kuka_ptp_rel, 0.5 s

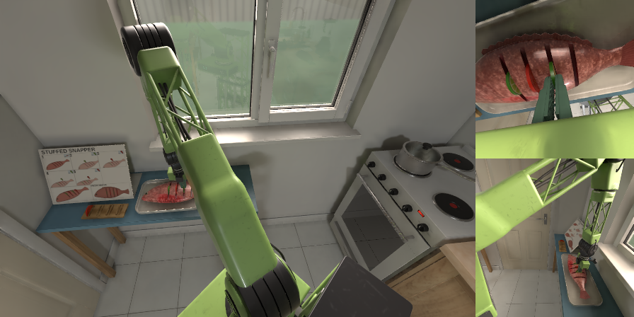R joints 14 54 123 3 4 23, 702 -154 68, 0 0 -100, -64 -77 0, 5. Torso joints 816. Camera -1 136 942, 52 -51 -68, -71 -71 0

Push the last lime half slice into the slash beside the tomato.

PTP_REL {A1 0.00, A2 0.90, A3 -0.19, A4 0.78, A5 -0.71, A6 -0.78}
GRIP(6.5)
